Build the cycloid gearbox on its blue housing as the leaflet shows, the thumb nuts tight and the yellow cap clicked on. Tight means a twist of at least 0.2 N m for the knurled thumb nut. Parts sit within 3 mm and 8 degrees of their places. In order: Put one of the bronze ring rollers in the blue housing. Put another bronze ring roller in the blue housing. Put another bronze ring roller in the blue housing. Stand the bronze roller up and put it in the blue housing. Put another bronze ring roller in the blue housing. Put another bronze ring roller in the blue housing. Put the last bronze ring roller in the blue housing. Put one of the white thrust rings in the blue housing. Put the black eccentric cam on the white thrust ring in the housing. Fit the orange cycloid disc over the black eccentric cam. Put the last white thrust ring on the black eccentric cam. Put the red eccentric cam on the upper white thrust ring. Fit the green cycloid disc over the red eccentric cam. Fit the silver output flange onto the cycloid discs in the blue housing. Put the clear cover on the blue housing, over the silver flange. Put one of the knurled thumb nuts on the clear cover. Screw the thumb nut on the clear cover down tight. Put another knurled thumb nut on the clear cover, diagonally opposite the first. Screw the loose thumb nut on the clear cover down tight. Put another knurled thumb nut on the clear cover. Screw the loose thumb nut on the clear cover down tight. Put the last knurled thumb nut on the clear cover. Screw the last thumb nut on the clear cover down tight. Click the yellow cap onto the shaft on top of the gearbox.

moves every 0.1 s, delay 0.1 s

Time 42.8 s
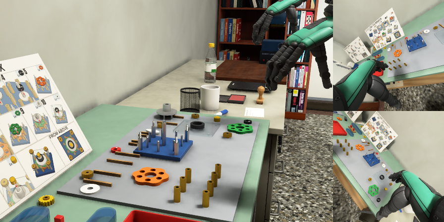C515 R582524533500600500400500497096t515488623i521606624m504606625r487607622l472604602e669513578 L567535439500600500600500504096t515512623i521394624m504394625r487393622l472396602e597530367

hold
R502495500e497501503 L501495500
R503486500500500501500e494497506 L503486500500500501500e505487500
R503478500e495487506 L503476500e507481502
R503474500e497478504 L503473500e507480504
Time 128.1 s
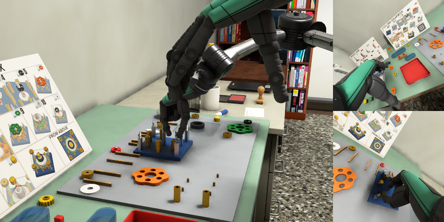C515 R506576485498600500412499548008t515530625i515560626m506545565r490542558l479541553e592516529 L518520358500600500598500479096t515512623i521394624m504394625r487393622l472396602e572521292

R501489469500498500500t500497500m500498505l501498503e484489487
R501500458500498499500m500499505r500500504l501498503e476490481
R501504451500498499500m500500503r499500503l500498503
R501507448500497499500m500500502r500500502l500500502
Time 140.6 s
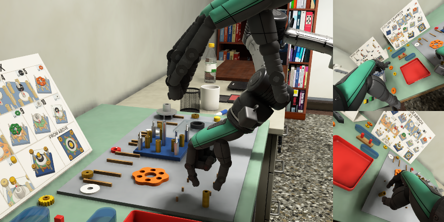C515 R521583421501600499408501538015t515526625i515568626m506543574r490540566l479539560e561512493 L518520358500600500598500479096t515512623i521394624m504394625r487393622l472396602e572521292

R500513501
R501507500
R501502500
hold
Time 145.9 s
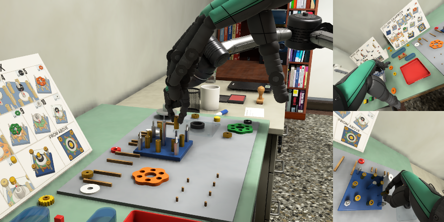C515 R508576504500600501424499565002t515534624i516557626m506545563r490543556l478541551e599517533 L518520358500600500598500479096t515512623i521394624m504394625r487393622l472396602e572522292

R500505500
R500505500
R500505500
R500505500
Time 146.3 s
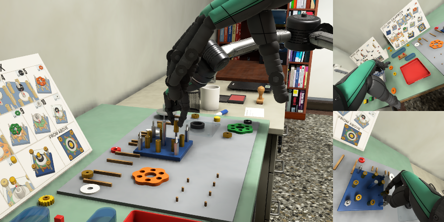C515 R508578504500600501424499565002t515534624i516557626m506545563r490543556l478541551e599517533 L518520358500600500598500479096t515512623i521394624m504394625r487393622l472396602e572522292

R500506500
R501506500
R501505500
R500505500
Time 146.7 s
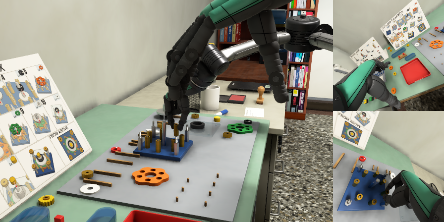C515 R508580504500600501424499565002t515534624i516557626m506545563r490543556l478541551e599518533 L518520358500600500598500479096t515512623i521394624m504394625r487393622l472396602e572522292

R500505500
R500505500
R500505500
R500506500
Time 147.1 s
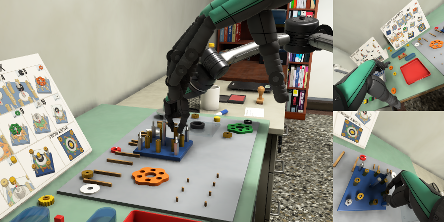C515 R508582504500600501424499565002t515534624i516557626m506545563r490543556l478541551e598519533 L518520358500600500598500479096t515512623i521394624m504394625r487393622l472396602e572522292

R501504500
hold
hold
hold
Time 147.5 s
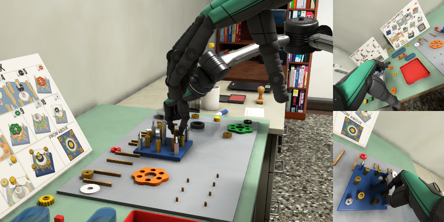C515 R508584504500600501424499565002t515534624i516557626m506545563r490543556l478541551e598520533 L518520358500600500598500479096t515512623i521394624m504394625r487393622l472396602e572522292

hold
R500499500t502511497i502489497
Rt501504499i501496499
Rt500499500i500501500
R500498500t500498500
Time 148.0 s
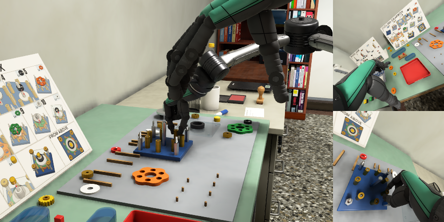C515 R508584504500600501424499565003t515533624i516558626m506545563r490543556l478541551e598520533 L518520358500600500598500479096t515512623i521394624m504394625r487393622l472396602e572522292

R500490500t500498500i500502500
R500479500t500498500
R501465500t500497500i499503500e504488500
R500455499t500499500i499504499m500499503r500499502l500499502e504484499
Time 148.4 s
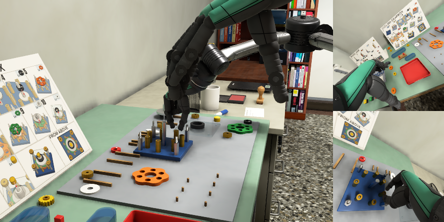C515 R508578504500600501424499565006t515531624i516559626m506545563r490543556l478541551e599519533 L518520358500600500598500479096t515512623i521394624m504394625r487393622l472396602e572522292

R498456496t500501500m500497504r500498506l500499503e500484498
R495464491500499500500t500501500m500499507r500498504
R488483482500497500500t500495500i500507500m500500504r500497504l501499505
R480500472500496500500t500488500i500512500m500500503r500498504
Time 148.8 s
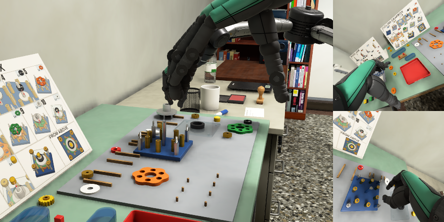C515 R506561501499600501423499564008t515530624i515563625m506543568r490541560l478540554e599512532 L518520358500600500598500479096t515512623i521394624m504394625r487393622l472396602e572521292

R474511464500495500500t500487500i500512500m500500502l501499504
R472514459500495500500t500491500m500500502l500500502
R471514458500495500500m500501504r500500502l500500502
R471514458500494500500t500499500e466499470
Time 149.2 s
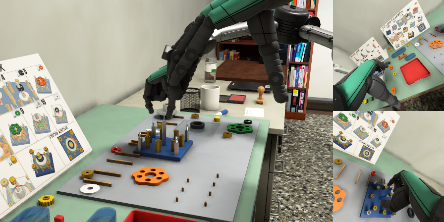C515 R495566486500600501419499558027t515518624i515576625m506543571r490539564l479539559e586511524 L518520358500600500598500479096t515512623i521394624m504394625r487393622l472396602e572522292

R471515458499494500500r500501501
R472515458499494501500r500501501
R472515458500494501500
R471515459500494500500
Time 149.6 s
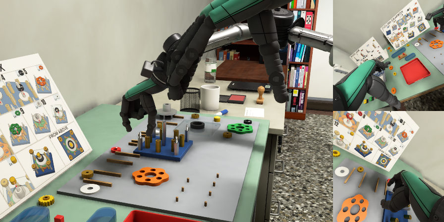C515 R482572468501600500414500551028t515517624i515576625m506544574r490540566l479539560e572512511 L518520358500600500598500479096t515512623i521394624m504394625r487393622l472396602e572521292

R471515458499494500500
R472515458499495501500
R472514459500495501500
R473514462500495501500
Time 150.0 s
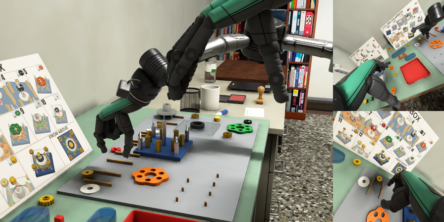C515 R470579450501600500410501544028t515517624i515576625m506544574r490540566l479539560e560518494 L518520358500600500598500479096t515512623i521394624m504394625r487393622l472396602e572521292

R477514468500495501500
R482514475500496501500
R489513485
R495512494
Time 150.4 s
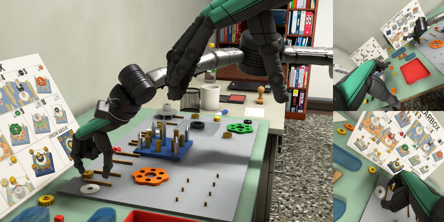C515 R460586437502600500408502538028t515517624i515576625m506544574r490540566l479539560e554525474 L518520358500600500598500479096t515512623i521394624m504394625r487393622l472396602e572521292

R498507500
hold
R500500500
hold
hold
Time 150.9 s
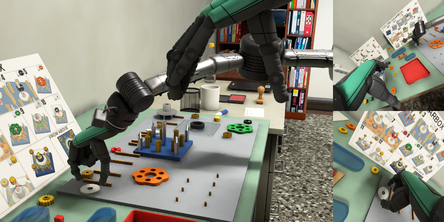C515 R460588437501600500408501538028t515517624i515576625m506544574r490540566l479539560e554527473 L518520358500600500598500479096t515512623i521394624m504394625r487393622l472396602e572521292

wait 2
R500503501
R499508502
R499509501
R500507500499499501500
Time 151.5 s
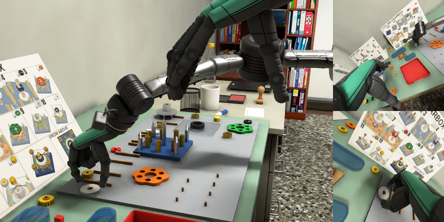C515 R460589437501600500408501538028t515517624i515576625m506544574r490540566l479539560e554528473 L518520358500600500598500479096t515512623i521394624m504394625r487393622l472396602e572521292

R500503500
R500501501500500500500
hold
hold
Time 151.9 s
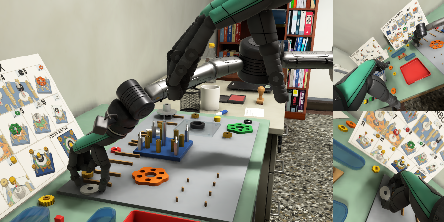C515 R459591438500600499407500538028t515517624i515576625m506544574r490540566l479539560e554528473 L518520358500600500598500479096t515512623i521394624m504394625r487393622l472396602e572521292

hold
Rt500505500i500496500
hold
Rt500505500i500496500
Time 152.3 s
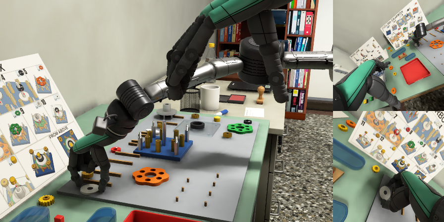C515 R459591438500600500407501538025t515519625i515575625m506544574r490540566l479539560e554529473 L518520358500600500598500479096t515512623i521394624m504394625r487393622l472396602e572521292

Rt500505500i500496500
Rt500504500i500496500
Rt500504500i500496500
Rt500500499i500496500
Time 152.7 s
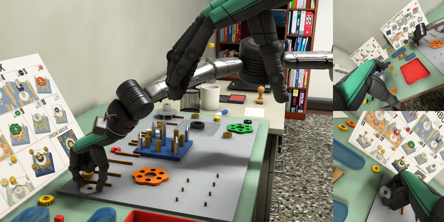C515 R459591437500600500407501538018t515524625i515570625m507544574r490540566l479539560e554529473 L518520358500600500598500479096t515512623i521394624m504394625r487393622l472396602e572521292

Rt500499500i500495500
Rt500499500i500495500
Ri500495500
Ri500495500
